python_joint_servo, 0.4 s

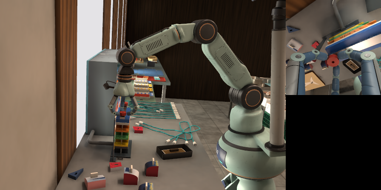R joints -13 28 80 -2 64 160, 533 130 195, 0 1 -100, -82 -57 0, 33, tips 0 -25 132, 23 7 131, -16 18 131. Torso joints 245. Base. Camera 469 1254 577, -1 -97 -25, -100 0 7
arm.servo_j([-0.234, 0.482, 1.392, -0.029, 1.112, 2.785])
arm.gripper.move(0.033)
arm.move_thumb(0.000, -0.025, 0.132)
arm.move_index(0.023, 0.007, 0.131)
arm.move_middle(-0.016, 0.018, 0.131)
torso.move(0.245)
base.move(0.000, 0.000, 0.000)

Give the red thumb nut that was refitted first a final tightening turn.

arm.servo_j([-0.234, 0.476, 1.387, -0.029, 1.122, 2.786])
arm.gripper.move(0.044)
arm.move_thumb(0.000, -0.030, 0.132)
arm.move_index(0.026, 0.014, 0.133)
arm.move_middle(-0.026, 0.016, 0.132)
